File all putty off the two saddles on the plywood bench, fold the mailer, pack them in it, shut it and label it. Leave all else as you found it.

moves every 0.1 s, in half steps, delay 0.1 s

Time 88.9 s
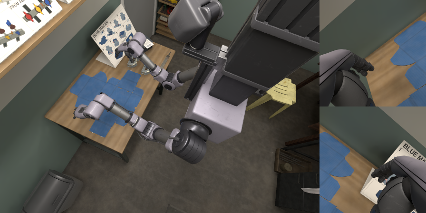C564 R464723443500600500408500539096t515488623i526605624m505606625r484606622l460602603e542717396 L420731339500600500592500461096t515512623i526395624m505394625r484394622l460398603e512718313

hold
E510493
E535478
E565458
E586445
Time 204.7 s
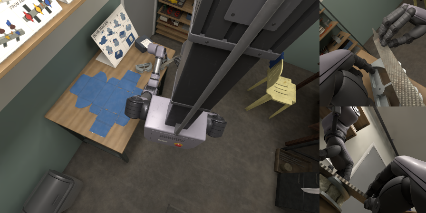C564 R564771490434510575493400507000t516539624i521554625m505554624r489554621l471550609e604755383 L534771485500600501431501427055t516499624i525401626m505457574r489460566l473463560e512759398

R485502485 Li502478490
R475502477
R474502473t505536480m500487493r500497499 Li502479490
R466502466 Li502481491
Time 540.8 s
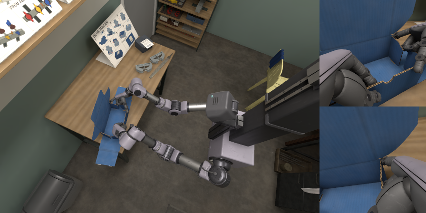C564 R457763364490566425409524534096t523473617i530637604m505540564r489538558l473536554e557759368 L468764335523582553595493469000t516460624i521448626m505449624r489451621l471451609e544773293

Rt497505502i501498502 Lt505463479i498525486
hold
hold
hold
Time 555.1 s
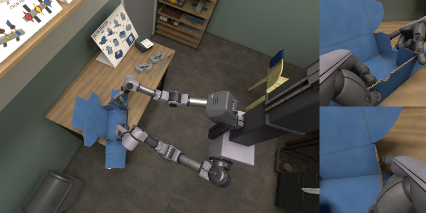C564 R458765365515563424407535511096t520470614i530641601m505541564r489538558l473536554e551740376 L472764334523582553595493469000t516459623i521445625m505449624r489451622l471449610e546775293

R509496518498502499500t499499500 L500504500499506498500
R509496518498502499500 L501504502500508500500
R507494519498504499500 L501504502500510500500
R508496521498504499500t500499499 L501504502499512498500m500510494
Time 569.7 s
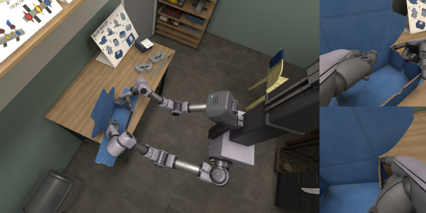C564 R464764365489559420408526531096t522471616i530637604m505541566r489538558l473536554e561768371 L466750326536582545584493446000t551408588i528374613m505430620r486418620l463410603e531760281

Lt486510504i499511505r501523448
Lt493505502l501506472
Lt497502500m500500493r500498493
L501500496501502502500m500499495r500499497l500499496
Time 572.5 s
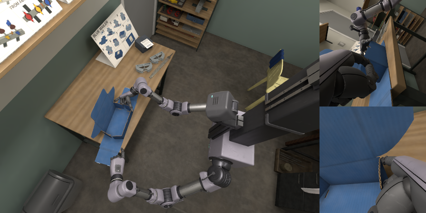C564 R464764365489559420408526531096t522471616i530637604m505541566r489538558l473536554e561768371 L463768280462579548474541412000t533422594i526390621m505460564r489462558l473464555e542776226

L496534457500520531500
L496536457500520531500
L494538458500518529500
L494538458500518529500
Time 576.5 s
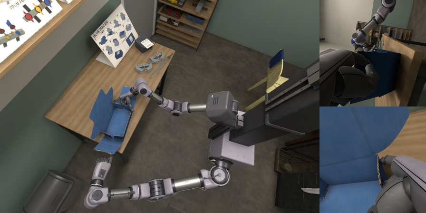C564 R465765365490558419409526531096t523467613i529636604m505540564r489538558l473536554e561768371 L443757279460564566440536429000t533422594i526391621m505460564r489462558l473464555e523746239

R502510499 Li500499500
L501500502499500498500
R502512499 L504492513502500493500i500500501
R500514500 L505482526503498489500
L507480531503498489500
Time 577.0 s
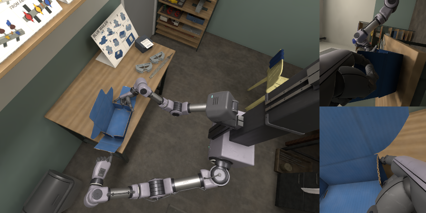C564 R465765365490558419409526531096t524467612i529636605m505540564r489538558l473536554e561768371 L443756281462564566441539429000t533422594i526390622m505460564r489462558l473464555e523746240

Rt495503502 L508480535503498487500i500499499
Rt495504503 L508482535503498487500i500498499
Rt495506504 L506484538503500487500
L509488539503500487500i500499499
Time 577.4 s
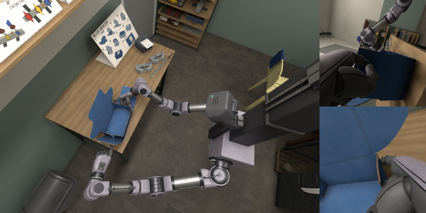C564 R464765365490558419409526531096t525467613i529636605m505540564r489538558l473536554e561768371 L445752289467567567447545429000t533422594i526390621m505460564r489462558l473464555e523747243

Rt495506504 L509490539503498489500
R503512497 L509494541504498486500
L508496537503498487500
L506498523i500500501
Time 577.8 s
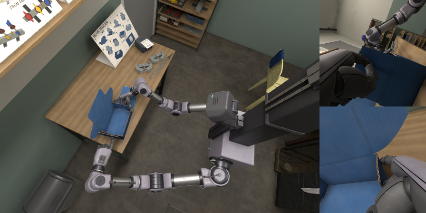C564 R464765365490558419409527531096t526470615i529636605m505540564r489538558l473536554e561768371 L447750298474568568452552429000t533422594i526390621m505460564r489462558l473464555e522747248

L504500507501500498500
hold
Li500499499
Lt500501500i500499499
Lt499507508i500499500m500501504r500501501
Lt497527523i500501501m500500523r501503514l501502505
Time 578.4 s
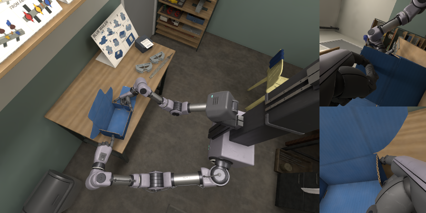C564 R464765365490558419409527531096t526470615i529636605m505540564r489538558l473536554e561768371 L447749300475568569453554430000t533422594i526390621m505460564r489462558l473464555e522748249

Lt491561532i500503503m500474553r500491545l501502527
Lt486575521i500504502m500441554r497453561l496478550
Lt485563506i500504502m500443535r495436547l488439544
Lt490536496i500502501m500463509r496447518l487436521
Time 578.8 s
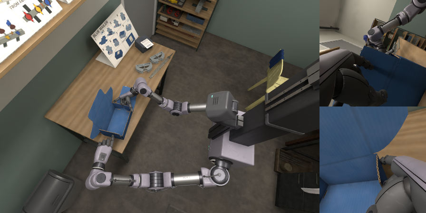C564 R464765365490558419409527531096t526470615i529636605m505540564r489538558l473536554e561768371 L447749300475568569453554430046t525476627i526393623m505437617r489454605l474465585e522748249

Lm500482500l492462499
Lm500490499r499486498l497488495
Ll498493497
Ll498492496
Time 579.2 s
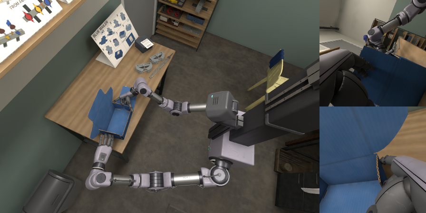C564 R464765365490558419409527531096t526470615i529636605m505540564r489538558l473536554e561768371 L447749300475568569453554430096t515512623i526395624m505396626r484399623l462406607e522748249

L501504510
L503506526502502499500l499496498
L506508538504504499500
L509508541506504498500
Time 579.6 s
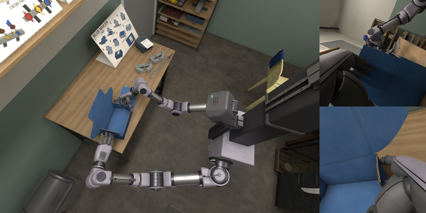C564 R464765365490558419409527531096t526470615i529636605m505540564r489538558l473536554e561768371 L447750303475568569453554430096t515512623i526395624m505394625r484394622l461400604e522748251

L511510539506504498500
L511510539506504498500
L514512534504502499500i500498499
L523518529504502499500
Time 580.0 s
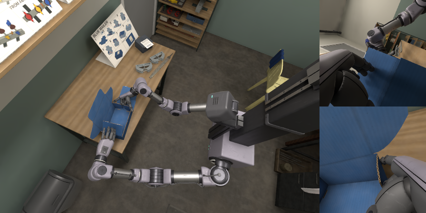C564 R464765365490558419409527531096t526470615i529636605m505540564r489538558l473536554e561768371 L449751311478565573451558434096t515512623i526396625m505394625r484394622l460398603e523750255

L528522525504502499500i500498499
L527524523504502499500i500499499
L529524523504502501500i500501500
L529524523504502501500i500503501
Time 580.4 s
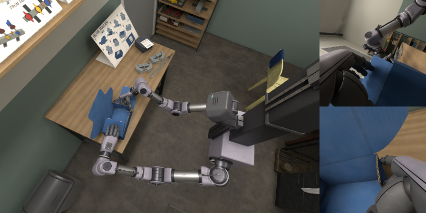C564 R464765365490558419409527531096t526470615i529636605m505540564r489538558l473536554e561768371 L454755318480563575451560437096t515512623i526395624m505394625r484394622l460398603e526758257

L521518517502502499500i499506502
Li499507502
hold
Li499505501
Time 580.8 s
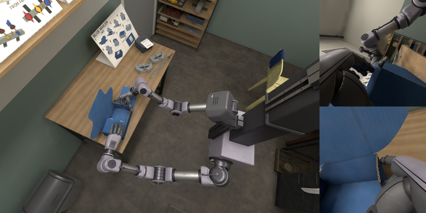C564 R464765365490558419409527531096t526470615i529636605m505540564r489538558l473536554e561768371 L458758321481561577450561439096t515512623i525399625m505394625r484394622l460398603e529764258

hold
hold
Li499505502
Li499506502
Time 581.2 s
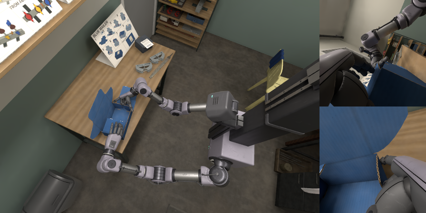C564 R464765365490558419409527531096t526470615i529636605m505540564r489538558l473536554e561768371 L458758321481561577450561439096t515512623i525400626m505394625r484394622l460398603e528764258

Li499507502
hold
Li500505501
Li500503500
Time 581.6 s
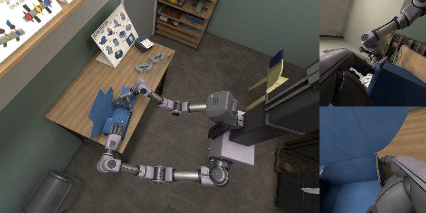C564 R464765365490558419409527531096t526470615i529636605m505540564r489538558l473536554e561768371 L458758321481561577450561439096t515512623i525403627m505394625r484394622l460398603e528764258

Li500502500
hold
Li500502500
hold
Li500503501
Li500505501
hold
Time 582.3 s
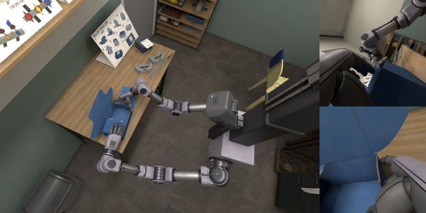C564 R464765365490558419409527531096t526470615i529636605m505540564r489538558l473536554e561768371 L458758321481561577450561439096t515512623i525402626m505394625r484394622l460398603e528764258

Li500503501
Li500503501
hold
Li500502500
L499504498t500492501i500499500m500503500r500503500l500502501
L491510496500502500500t500490501i500496499m500506500r501506500l501504502
